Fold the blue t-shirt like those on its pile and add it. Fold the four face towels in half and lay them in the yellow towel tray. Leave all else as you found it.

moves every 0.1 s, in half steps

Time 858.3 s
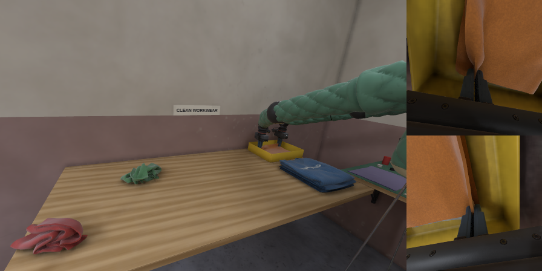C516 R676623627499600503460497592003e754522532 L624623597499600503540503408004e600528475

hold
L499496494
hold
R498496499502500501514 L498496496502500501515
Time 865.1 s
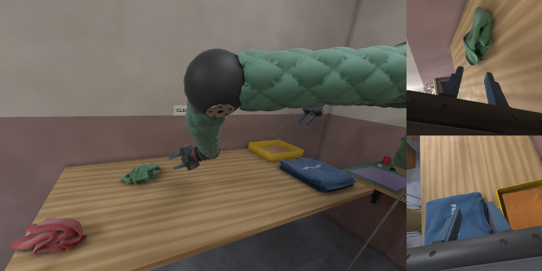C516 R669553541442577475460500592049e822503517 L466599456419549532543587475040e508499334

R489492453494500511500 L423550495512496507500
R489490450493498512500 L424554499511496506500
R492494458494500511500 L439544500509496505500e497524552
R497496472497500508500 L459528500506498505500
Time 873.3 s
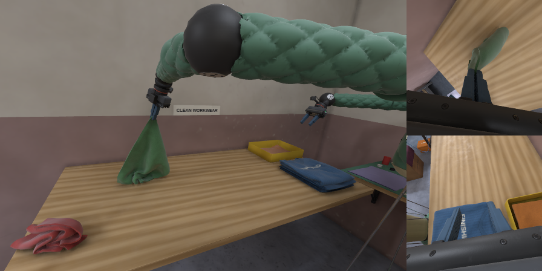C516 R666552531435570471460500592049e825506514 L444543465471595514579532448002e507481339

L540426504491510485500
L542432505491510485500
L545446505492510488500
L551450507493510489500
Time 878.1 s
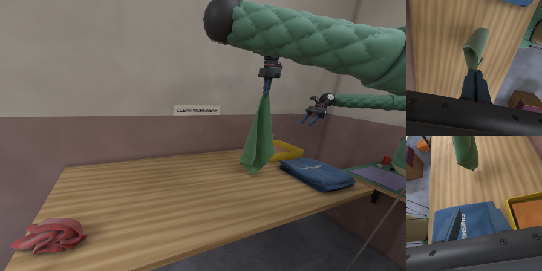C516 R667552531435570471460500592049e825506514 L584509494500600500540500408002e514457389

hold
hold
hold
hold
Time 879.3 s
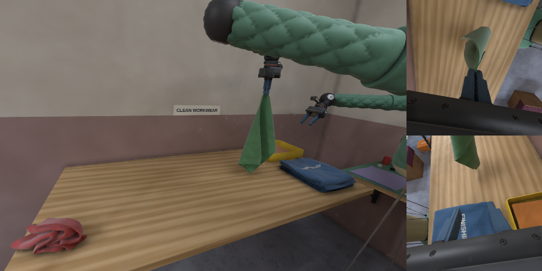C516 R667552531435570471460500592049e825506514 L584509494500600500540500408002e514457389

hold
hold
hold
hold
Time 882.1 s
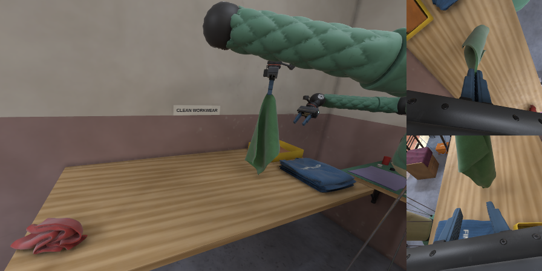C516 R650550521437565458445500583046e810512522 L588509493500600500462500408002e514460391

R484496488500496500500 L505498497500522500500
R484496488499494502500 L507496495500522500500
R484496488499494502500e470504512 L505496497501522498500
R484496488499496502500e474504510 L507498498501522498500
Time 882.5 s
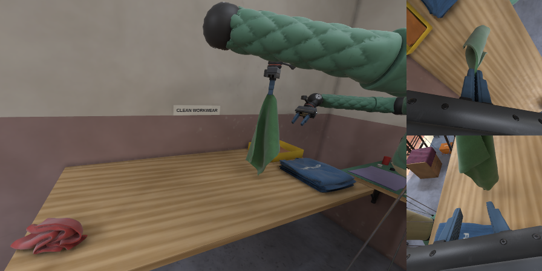C516 R646550519438564455441500581046e806512524 L589509493501600500447500415002e514460391

R484496488499496502500 L505498497500522500500
R487498487499496502500 L505496497502522501500
R487496487500494503500 L508496496502522501500
R487496487 L508496496500522500500
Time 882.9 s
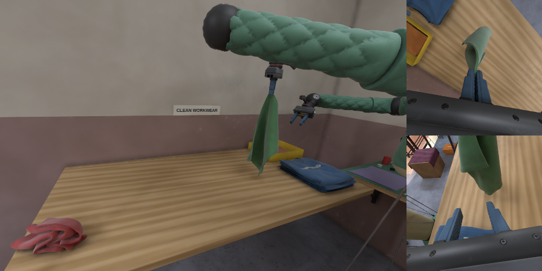C516 R643550516439563452438500579046e802513525 L591509493500600500433500425002e514461392

R486496489500496500500 L507496498500520500500
R484498488499494502500 L505498497500522500500e504500514
R484498488499494502497 L507498495500522500500
R486496486499496502500 L508496496500522500500
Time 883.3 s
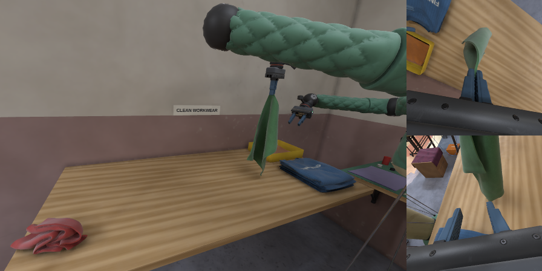C516 R639550514440562449435500576044e798515526 L592509493500600500422500437002e514460392

R486496486499496502500 L508496496500522500500
R486498486499494502500 L508496496500522500500
R487496487499494502500 L505498497500522500500
R486496486499496502500 L505498497500522500500
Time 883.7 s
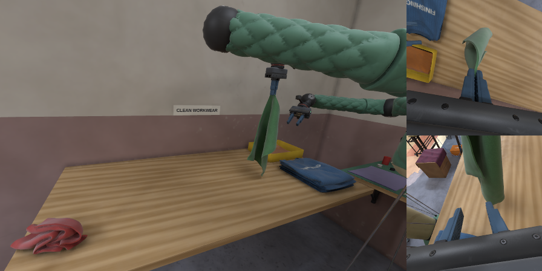C516 R636549512442561446432500574043e794516527 L593509492500600500413500451002e514461393

R486498486499496502500e471506508 L507496498500522500500
R487498487499494502500 L508496496500520500500
R487496487499494502500 L508496496500520500500
R486496486499496502500 L507496498502522501500e504502514
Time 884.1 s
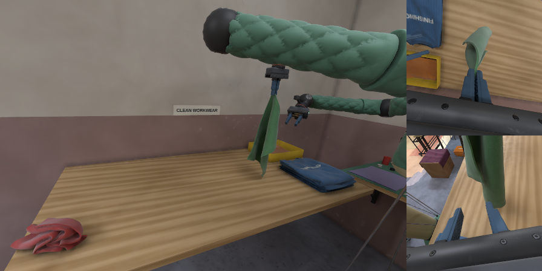C516 R632549509443560443430500571043e790517528 L594509492500600500406500466002e514462394

R486496486499496502497 L507496498502522501500
R487496484499494502497 L508496496500522500500
R487498484499494502500 L508496496500522500500
R486498486499494502500 L507496498500522500500
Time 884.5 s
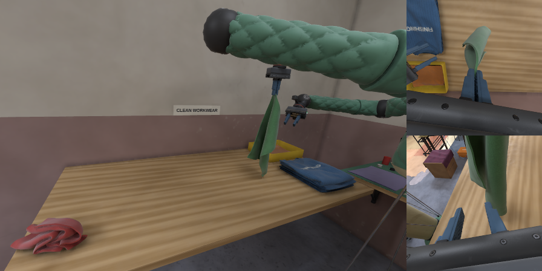C516 R628549506445559440427500568040e786519529 L595509492500600500402500482002e514462394

R486496489499496502500 L507498498500522500500
R490496490499496502500 L507498498500518500500
R495498491 L505496497500512500500
R498498493 L505496497500506500500
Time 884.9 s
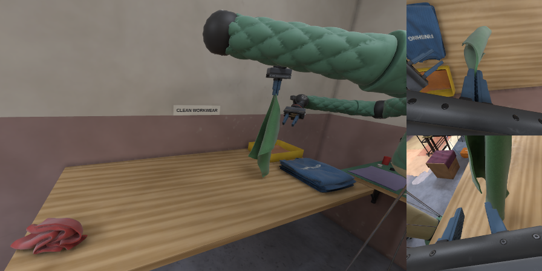C516 R626549504446558439425500566040e782520529 L595509492500600500400500494002e514463395

hold
hold
hold
hold
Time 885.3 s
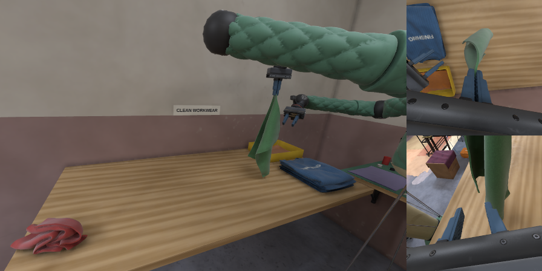C516 R626549504446558439425500566040e782520529 L595509491500600500400500494002e514463395

hold
hold
hold
hold
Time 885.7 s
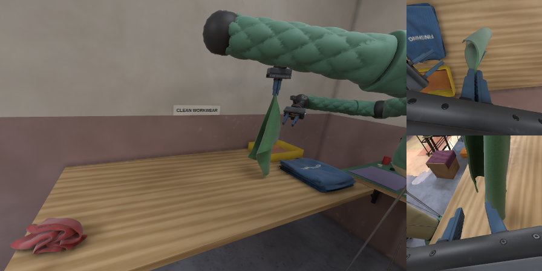C516 R626549504446558439425500566040e782520529 L595509492500600500400500494002e514463395

hold
hold
hold
hold
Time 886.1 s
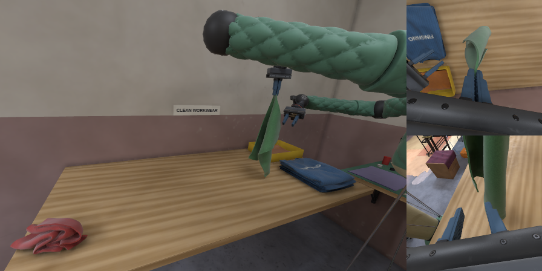C516 R626549504446558439425500566040e782520530 L595509492500600500400500494002e514463395

hold
hold
hold
hold
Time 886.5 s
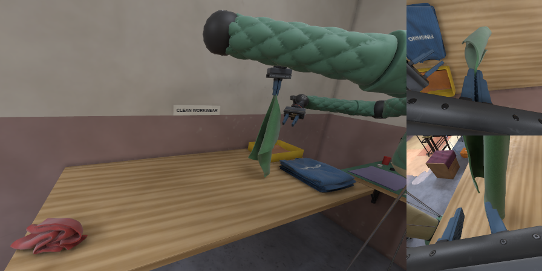C516 R626549504446558439425500566040e782520529 L595509492500600500400500494002e514463395

hold
hold
hold
hold
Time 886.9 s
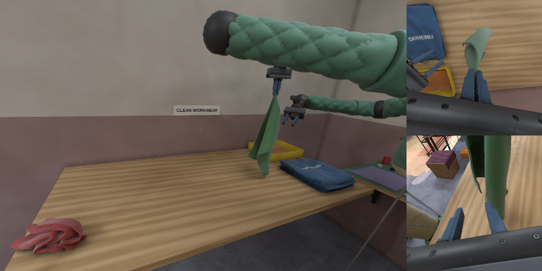C516 R626549504446558439425500566040e782520530 L595509492500600500400500494002e514463395

hold
hold
hold
hold
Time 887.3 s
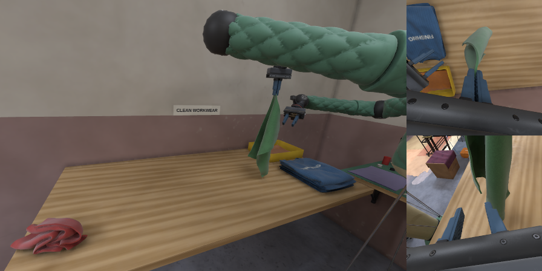C516 R626549504446558439425500566040e782520530 L595509492500600500400500494002e514463395

hold
R495502496498496503497
R486506492496494505495e469518501
R477512487495492503500e458522502
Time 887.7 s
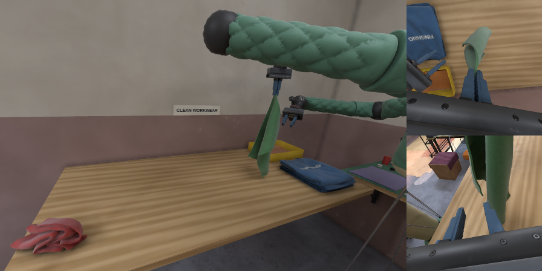C516 R623550503447555436423500564035e780522530 L595509492500600500400500494002e514463395

R470516486493488505497e449532500 L502498497
R468520482493488505500
R470518484496492505500
R471518485496494505500
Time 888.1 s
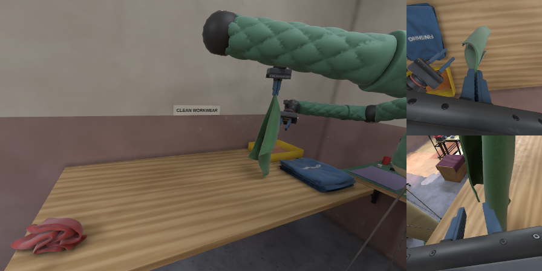C516 R616556500451551429418500557032e771528529 L595510491500600500400500494002e514463395

R472516483498496503497
R474516482
R475518480e463514499
R479518475e466512498
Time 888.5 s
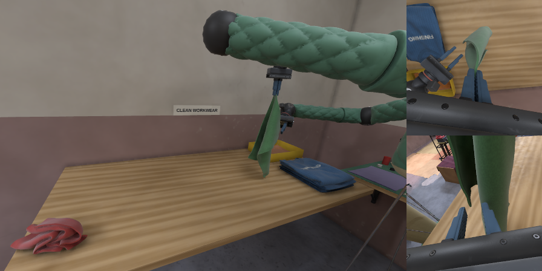C516 R610560497451550428417500556029e764532529 L595509491500600500400500494002e514463395

R481518469e470516496
R483520463e471520495
R487518464e474518494
R491512470
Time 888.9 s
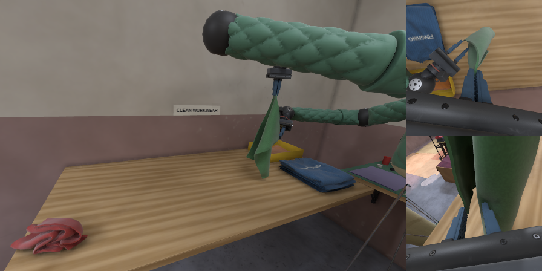C516 R606564489451550428417500556029e760534528 L595509491500600500400500494002e514463395

R495508478
R500504487
hold
hold
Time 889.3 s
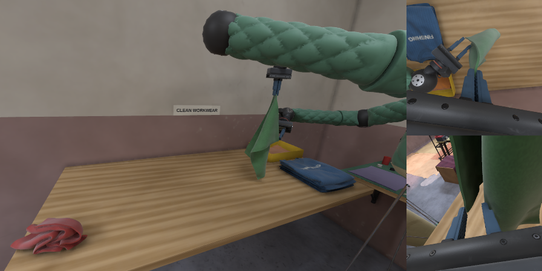C516 R605566487451550428417500556029e758535528 L595509491500600500400500494002e514463395

hold
hold
hold
hold
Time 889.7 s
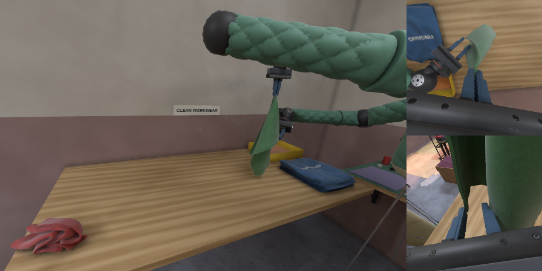C516 R605566487451550428417500556029e758535528 L595510491500600500400500494002e514463395

hold
hold
hold
hold
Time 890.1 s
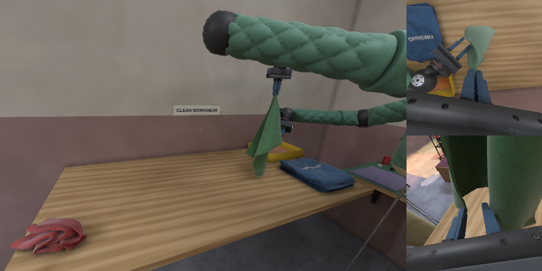C516 R605566487451550428417500556029e758535528 L595510491500600500400500494002e514463395

R501496498500500500493
hold
hold
R504498498500500500493
